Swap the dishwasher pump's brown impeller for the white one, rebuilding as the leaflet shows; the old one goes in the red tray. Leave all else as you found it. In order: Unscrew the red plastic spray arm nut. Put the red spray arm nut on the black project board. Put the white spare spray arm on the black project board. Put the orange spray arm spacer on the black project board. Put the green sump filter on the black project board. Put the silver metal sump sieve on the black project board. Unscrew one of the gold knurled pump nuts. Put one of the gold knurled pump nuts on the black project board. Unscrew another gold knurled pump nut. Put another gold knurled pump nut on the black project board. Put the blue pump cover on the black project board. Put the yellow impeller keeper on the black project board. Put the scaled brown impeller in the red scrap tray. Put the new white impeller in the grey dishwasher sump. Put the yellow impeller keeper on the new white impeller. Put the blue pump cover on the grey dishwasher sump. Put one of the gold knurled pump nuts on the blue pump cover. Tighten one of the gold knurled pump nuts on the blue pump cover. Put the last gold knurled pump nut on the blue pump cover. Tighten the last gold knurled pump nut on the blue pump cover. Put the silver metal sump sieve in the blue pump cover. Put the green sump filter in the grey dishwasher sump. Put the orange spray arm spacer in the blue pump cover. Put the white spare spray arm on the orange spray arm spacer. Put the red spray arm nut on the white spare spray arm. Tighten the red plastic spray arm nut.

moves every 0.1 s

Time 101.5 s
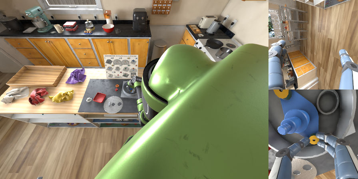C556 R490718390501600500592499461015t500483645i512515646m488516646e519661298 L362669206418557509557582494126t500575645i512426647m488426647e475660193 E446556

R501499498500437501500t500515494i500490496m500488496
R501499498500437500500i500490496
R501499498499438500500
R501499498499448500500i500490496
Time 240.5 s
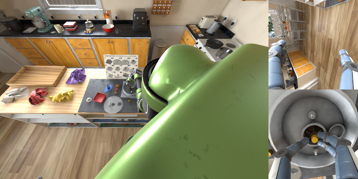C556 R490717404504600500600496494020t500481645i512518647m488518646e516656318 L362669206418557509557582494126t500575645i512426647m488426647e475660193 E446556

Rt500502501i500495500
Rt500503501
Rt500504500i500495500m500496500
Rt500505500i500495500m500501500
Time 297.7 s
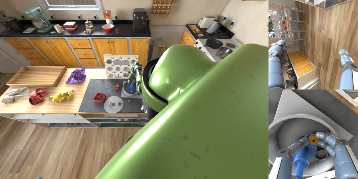C556 R492718419501600500588499548015t500483645i512515646m488515646e515641344 L362669206418557509557582494126t500575645i512426647m488426647e474660193 E446556

R499500500501575501500
R499500500501576501500
R499500500501576501500
R499500500501572501500
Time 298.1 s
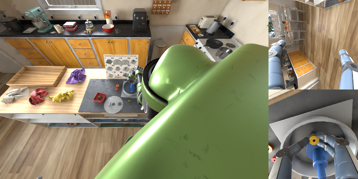C556 R492718419502600499594498466014t500484645i512515646m488516646e516651328 L362669206418557509557582494126t500575645i512426647m488426647e474661193 E446556

R499499500502552502500
R499499500502529502500
hold
R499500499501504500500i500491497
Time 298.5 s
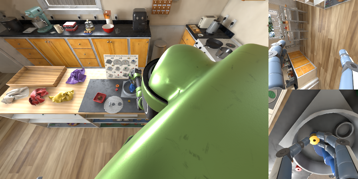C556 R491718419500600500570500429015t500484645i512516647m488516647e516655321 L362669206418557509557582494126t500575645i512426647m488426647e474661193 E446556

hold
hold
hold
R500499499500498500500t500504499i500495499m500496499
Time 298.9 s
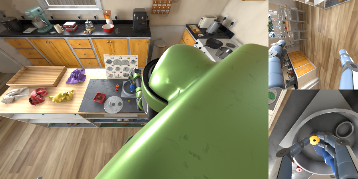C556 R491718419500600500569500428015t500484645i512516647m488516647e515655321 L362669206418557509557582494126t500575645i512426647m488426647e474661193 E446556

R500499499500493500500t500499500i500499500m500499500
R500499498500473500500t500498500i500501500m500502500
R500499498500451500500t500497500i500503500m500503500
R500499498500434500500t500497500i500503500m500504500
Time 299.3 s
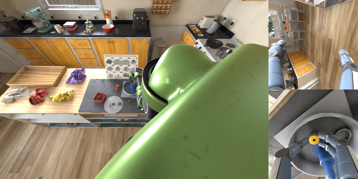C556 R492718419501600500589499455021t500481645i512519647m488519647e516653324 L362669206418557509557582494126t500575645i512426647m488426647e474660193 E446556

R500499499500427501500t500497500i500503500m500504500
R500498499499425501500t500498500
R500498499499425501500i500502500
R500497498499425501500t500499500
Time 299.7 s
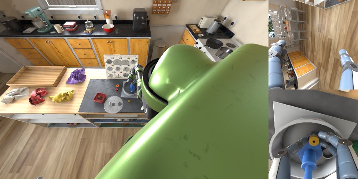C556 R492718419501600501593498536026t500479645i512521647m488522647e516645338 L362669206418557509557582494126t500575645i512426647m488426647e474660192 E446556

R500497497498429501500
R500497497498448501500t500499501
hold
R501497497499489500500t500499500
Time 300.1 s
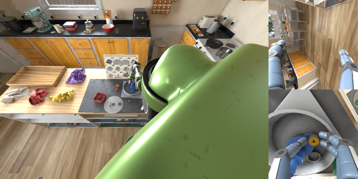C556 R492718418500600500560500580027t500477646i512522647m488522647e513634350 L362669205418557509557582494126t500575645i512426647m488426647e475660192 E446556

hold
R501498498
Ri500500499
Rt500505500i500494499m500495500
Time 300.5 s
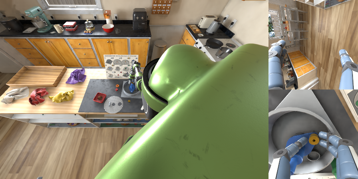C556 R492718418500600500559500581027t500477645i512522647m488522647e512634351 L362669206418557509557582494126t500575645i512426647m488426647e475660193 E446556

R500499499500501500500
R500499499500503500500i500495500m500495500
R500499499500505500500t500505500i500496500m500494500
R500499498500505500500t500502499i500499500m500497499
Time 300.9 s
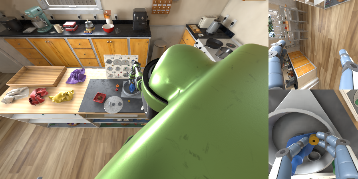C556 R492718418500600500561500579018t500482646i512516646m488518647e513634351 L362669206418557509557582494126t500575645i512426647m488426647e475660192 E446556

R500499498501504500500t500505498i500497499m500495498
R500499499501516500500t500508497i500496498m500493497
R500499499501537500500
R500499499500557500500t500508497i500495498m500492497
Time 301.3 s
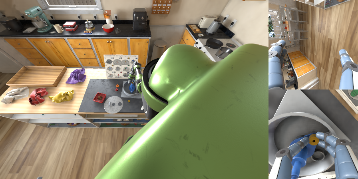C556 R492718418501600500579499561016t500483645i512515646m488517647e514637347 L362669206418557509557582494126t500575645i512426647m488426647e475660192 E446556

R500498499500568500500
R500498499500572501500t500509497m500492497
R499498499501573501500
R499498499501574501500
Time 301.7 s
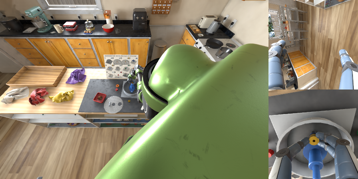C556 R492718419501600499599499485015t500483645i512515646m488517646e516648333 L362669206418557509557582494126t500575645i512426647m488426647e474660193 E446556

R499498499501574501500
R499498499501561501500
R499498499502539501500
hold
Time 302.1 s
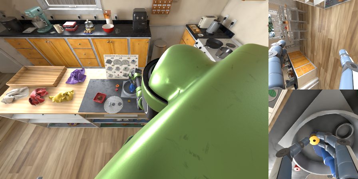C556 R492718419500600500571500429015t500484645i512516646m488517646e516654322 L362669206418557509557582494126t500575645i512426647m488426647e474660193 E446556

R499498499
hold
hold
R499498499500498499500t500505498m500493498
R499498498500492499500t500502499i500498499m500498499
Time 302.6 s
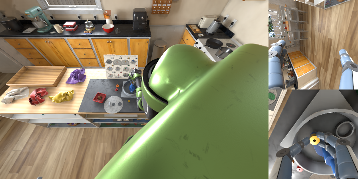C556 R491718419500600500569500428015t500484645i512516646m488517646e516655320 L362669206418557509557582494126t500575645i512426647m488426647e474660192 E446556

R500498498500472499500t500499500i500501500m500501500
R500498498499450500500t500498500i500502500m500502500
R500499498499434500500t500497500i500503500m500503500
R500499498500427501500t500497500m500503500
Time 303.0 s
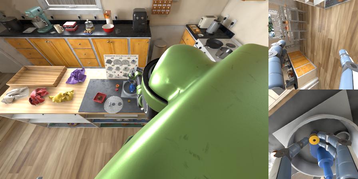C556 R492718419501600500593499464021t500481645i512519646m488519647e516652327 L362669206418557509557582494126t500575645i512426647m488426647e475660193 E446556

R500498498500425501500i500502500
R500498498500424501500t500498500
R500497498499424501500t500498500
R500497497498428501500i500501500
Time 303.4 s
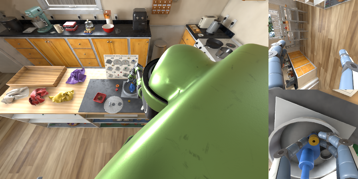C556 R492718419501600502589499546025t500479645i512521646m488522647e515642342 L362669206418557509557582494126t500575645i512426647m488426647e474660192 E446556

R500497497498448500500
R500497497498471500500
Rt500499500
hold
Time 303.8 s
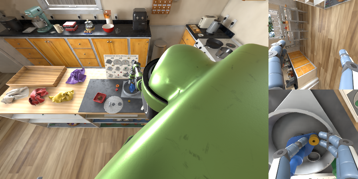C556 R492718418500600500560500580027t500478645i512521646m488522647e513634351 L362669205418557509557582494126t500575645i512426647m488426647e475660192 E446556

hold
hold
R501499498500501500500t500504500i500496500m500495500
R501499498500502500500
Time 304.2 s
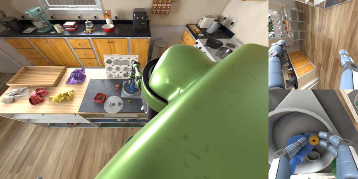C556 R492717418500600500559500581026t500478645i512521646m488521647e512633351 L362669206418557509557582494126t500575645i512426647m488426647e475660193 E446556

R501499498500504500500i500496500m500495500
R501499498501505500500t500504500i500496500m500495500
R501499498501505500500i500496500m500500499
R500499498500508500500t500501500i500499500m500498499
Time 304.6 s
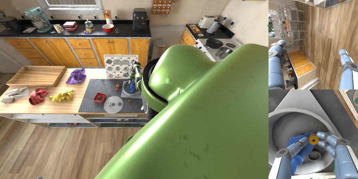C556 R492718418500600500563500578018t500481645i512516646m488517647e513635350 L362669206418557509557582494126t500575645i512426647m488426647e475660192 E446556

R500499499500526500500t500503498i500498499m500496498
R500499499500547500500t500504499m500494499
R500499499500563500500t500505498i500497498m500494498
R500498499501571500500t500506498i500497499
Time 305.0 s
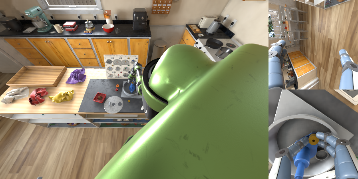C556 R492718418501600500589499546016t500482645i512515646m488516646e515642342 L362669206418557509557582494126t500575645i512426647m488426647e475660192 E446556

R499498499501573501500i500497499m500495498
R499498499501574501500t500507497i500496499m500494498
R499498499501574501500t500508497
R499498499501570501500i500495498m500493498
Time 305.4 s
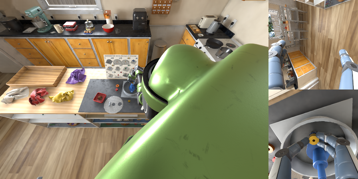C556 R492718418501600499594499465015t500483644i512515646m488516646e516652327 L362669206418557509557582494126t500575645i512426647m488426647e475660192 E446556

R499498500502551501500
hold
hold
hold
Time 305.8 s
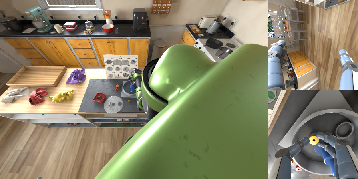C556 R492718419499600500569500428015t500483644i512515646m488515646e516655321 L362669206418557509557582494126t500575645i512426647m488426647e474660193 E446556

R500498499
hold
Rt500503499i500497499m500497499
R500498499500497499500t500499500i500499500m500499500
R500498498500483499500t500498500i500501500m500501500
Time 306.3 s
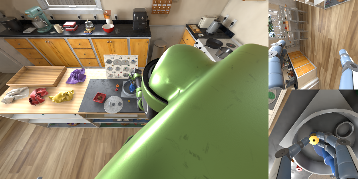C556 R492718419500600500570500429017t500482644i512516646m488516647e516655320 L362669206418557509557582494126t500575645i512426647m488426647e474660193 E446556

R500498498500461499500t500497500i500503500m500503500
R500499498500441500500i500503500m500503500
R500499499500430500500t500498500
R500499499500426501500
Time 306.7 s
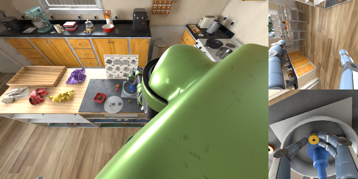C556 R492718418502600500599498484022t500479644i512519646m488519647e517651328 L362669206418557509557582494126t500575645i512426647m488426647e475660193 E446556

R500498499500425501500t500501500
R500498498499424501500t500500501i500501500m500502500
R500497498499424501500t500499501i500502500m500503500
R500497497498437501500
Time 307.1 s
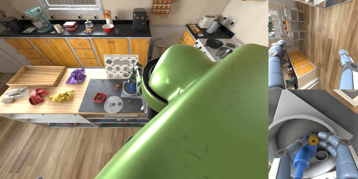C556 R492718418500600502577499563025t500479645i512520646m488521647e515641344 L362669206418557509557582494126t500575645i512426647m488426647e474660192 E446556

R500497497498460501500t500499500
Rt500499500i500501500
Rt500499500
R501498498500498499500t500499500
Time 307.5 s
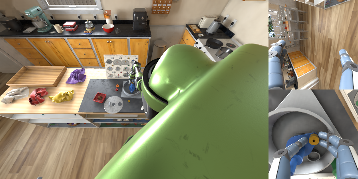C556 R492718418499600500559501580027t500478645i512521646m488522647e513634351 L362669205418557509557582494126t500575645i512426647m488426647e475660192 E446556

hold
hold
R500499499500501500500t500504500i500497500m500496500
R500499499500503500500t500505500i500496500m500495500
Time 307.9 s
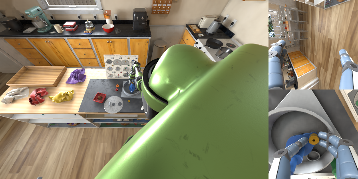C556 R492718418500600500559500581024t500479645i512520646m488520647e513634351 L362669206418557509557582494126t500575645i512426647m488426647e475660192 E446556

R500499499500504500500t500505500m500495500
R500498498500505500500t500505500i500496500m500495500
R500498498500505500500t500499500i500496500m500498500
R500499498500508500500t500499500i500496501m500500499
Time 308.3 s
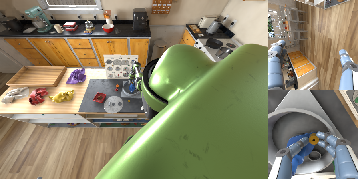C556 R492717418500600500564500577019t500481646i512516647m488518647e513635350 L362669206418557509557582494126t500575645i512426647m488426647e475660192 E446556

R500499499501526500500t500504498i500499499m500496498
R500499499501547500500t500509497i500497498m500493498
R500499499501563500500
R500498499500571500500i500497499
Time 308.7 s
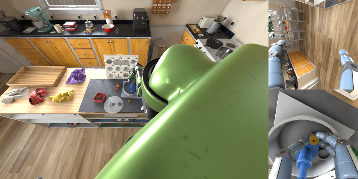C556 R492718418501600500593499536016t500483645i512515646m488516647e515642342 L362669206418557509557582494126t500575645i512426647m488426647e475660192 E446556

R500498499500573501500t500509497i500496499m500493498
R500498499501574501500i500495499
R500498499501574501500t500509497i500495498
R500498499502570501500
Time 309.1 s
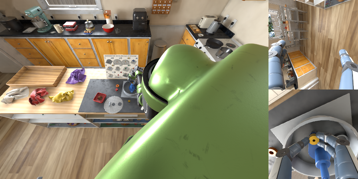C556 R492718418501600499594499465015t500483645i512515646m488516647e516652327 L362669206418557509557582494126t500575645i512426647m488426647e475660192 E446556

R499498499502550501500
R499498499502528501500
hold
hold
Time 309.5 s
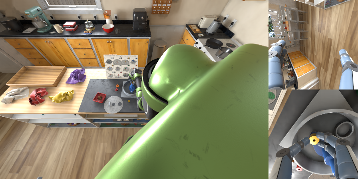C556 R492718419499600500569500428015t500484645i512515646m488516647e516655321 L362669206418557509557582494126t500575645i512426647m488426647e474660192 E446556

hold
hold
R500498498500498499500t500504499i500497500m500496499
R500498498500492499500t500499500i500499500m500499500
R500499498500472499500t500498500i500501500m500501500
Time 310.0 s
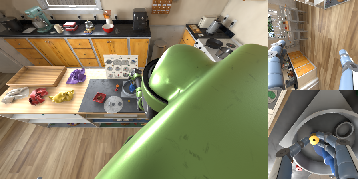C556 R492718419500600500572500431017t500482645i512516646m488517647e516655321 L362669206418557509557582494126t500575645i512426647m488426647e474660193 E446556

R500499498500450499500t500497500i500503500m500503500
R500499498500434500500t500497500i500504500m500504500
R500499499500427501500m500504500
R501498499500425501500
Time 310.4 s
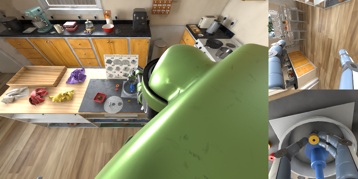C556 R492718418501600500600499494024t500479645i512520646m488520647e517650330 L362669206418557509557582494126t500575645i512426647m488426647e475660193 E446556

R501498499499425501500t500499500m500502500
R500497498499425501500t500498500i500501500
R500497497499428501500
R500497497499448501500i500501500
